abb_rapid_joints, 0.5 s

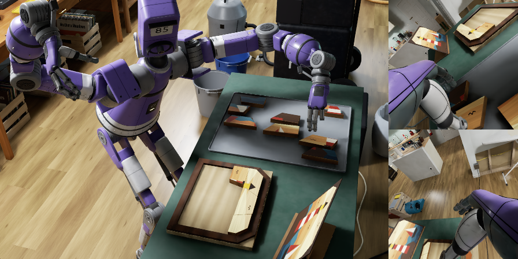R joints 70 123 17 88 117 -96 96, 326 -423 503, 62 53 -57, 40 -85 -35, 96, tips 15 -12 123, 21 106 124, 4 106 125, -13 107 122. L joints 136 58 -102 73 127 -62 -57, 606 299 105, 11 -2 -99, -46 88 -6, 66, tips 15 -6 125, 24 -87 125, 6 -88 125, -10 -40 66. Torso joints 350. Base. Camera 1373 -984 1151, -60 54 -59, 69 72 -4
T_ROB_R: MoveAbsJ [70.0,122.9,16.8,88.0,117.4,-96.0,96.2], vmax, fine, tool0;
T_ROB_R: g_MoveTo 96.0;
T_ROB_R: Set_thumb [14.9,-12.0,123.1];
T_ROB_R: Set_index [21.1,105.6,124.2];
T_ROB_R: Set_middle [3.9,106.3,125.3];
T_ROB_R: Set_ring [-12.6,106.7,121.6];
T_ROB_L: MoveAbsJ [135.8,58.3,-102.5,73.1,126.8,-62.2,-56.8], vmax, fine, tool0;
T_ROB_L: g_MoveTo 66.4;
T_ROB_L: Set_thumb [14.8,-6.1,124.5];
T_ROB_L: Set_index [24.1,-87.4,125.4];
T_ROB_L: Set_middle [6.2,-87.6,125.4];
T_ROB_L: Set_ring [-9.8,-40.2,65.9];
Set_torso [350.2];
Set_base [0.0,0.0,0.0];

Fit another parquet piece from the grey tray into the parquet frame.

T_ROB_R: MoveAbsJ [70.1,122.8,16.7,88.2,117.4,-96.0,96.3], vmax, fine, tool0;
T_ROB_L: MoveAbsJ [130.4,52.7,-103.5,61.6,132.8,-68.8,-67.1], vmax, fine, tool0;
T_ROB_L: g_MoveTo 66.7;
T_ROB_L: Set_thumb [14.9,-5.5,124.5];
T_ROB_L: Set_index [24.1,-87.6,125.4];
T_ROB_L: Set_middle [6.2,-87.8,125.5];
T_ROB_L: Set_ring [-9.8,-40.6,66.0];
